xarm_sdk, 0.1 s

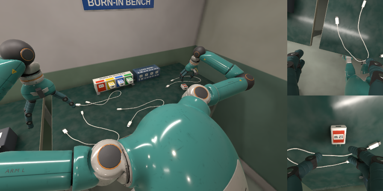R 348 -554 80, 25 -12 -96, 42 91 0, 54, tips 0 -36 145, 12 35 147, -12 35 147. L 391 302 224, -1 0 -100, 0 -100 0, 126, tips 0 75 145, 12 -74 147, -12 -74 147. Base. Camera -106 279 600, 59 -52 -62, -65 -76 2
right.set_servo_cartesian([347.8, -553.5, 80.4, -179.8, 16.2, 155.0])
right.set_gripper_position(363)
right.move_thumb(0.0, -36.1, 145.3)
right.move_index(11.5, 35.2, 147.0)
right.move_middle(-11.5, 34.7, 147.0)
left.set_servo_cartesian([390.7, 301.7, 224.2, 179.9, 0.4, 0.2])
left.set_gripper_position(850)
left.move_thumb(0.0, 75.1, 145.4)
left.move_index(11.5, -74.0, 146.6)
left.move_middle(-11.5, -74.0, 146.6)
base.move(0.0, 0.0, 0.0)

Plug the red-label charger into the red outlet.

right.set_servo_cartesian([348.2, -554.5, 79.4, -179.8, 16.1, 155.0])
right.set_gripper_position(365)
right.move_thumb(0.0, -36.1, 146.0)
right.move_index(11.5, 35.5, 147.0)
right.move_middle(-11.5, 35.1, 147.0)
left.set_servo_cartesian([391.2, 300.8, 224.1, 180.0, 0.4, 0.1])
base.move(-10.6, 17.4, 0.1)
